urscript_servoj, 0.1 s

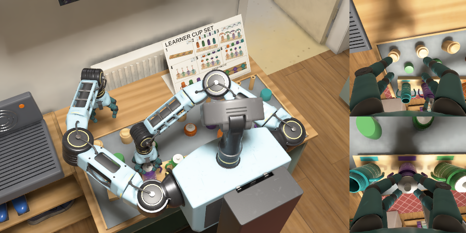R joints 107 -20 -112 82 -69 66 14, 323 166 135, 0 0 -100, -17 -99 0, 22, tips 19 -20 131, 19 19 131, -19 20 130, -19 -20 131. L joints 103 35 -108 69 -76 84 -69, 581 239 212, 0 0 -100, -18 -98 0, 60, tips 19 38 131, 19 -38 131, -19 -38 131, -19 38 131. Torso joints 623. Base. Camera -357 349 1403, 54 -24 -81, -45 -89 -3
servoj([1.8644, -0.3506, -1.9630, 1.4225, -1.1984, 1.1473, 0.2357]) # right
rq_move(204) # right
set_thumb([0.019, -0.020, 0.131]) # right
set_index([0.019, 0.019, 0.131]) # right
set_middle([-0.019, 0.020, 0.130]) # right
set_ring([-0.019, -0.020, 0.131]) # right
servoj([1.8029, 0.6160, -1.8873, 1.2101, -1.3322, 1.4696, -1.1977]) # left
rq_move(117) # left
set_thumb([0.019, 0.038, 0.131]) # left
set_index([0.019, -0.038, 0.131]) # left
set_middle([-0.019, -0.038, 0.131]) # left
set_ring([-0.019, 0.038, 0.131]) # left
set_torso([0.623])
set_base([0.000, 0.000, 0.0000])

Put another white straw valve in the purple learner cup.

servoj([1.8625, -0.3507, -1.9642, 1.4222, -1.1999, 1.1461, 0.2315]) # right
rq_move(238) # right
set_thumb([0.019, -0.016, 0.130]) # right
set_index([0.019, 0.014, 0.129]) # right
set_middle([-0.019, 0.015, 0.129]) # right
set_ring([-0.018, -0.015, 0.130]) # right
servoj([1.8024, 0.6152, -1.8872, 1.2086, -1.3320, 1.4698, -1.1984]) # left
rq_move(118) # left
set_middle([-0.019, -0.039, 0.131]) # left
set_ring([-0.019, 0.039, 0.131]) # left
set_base([0.000, 0.000, -0.0001])
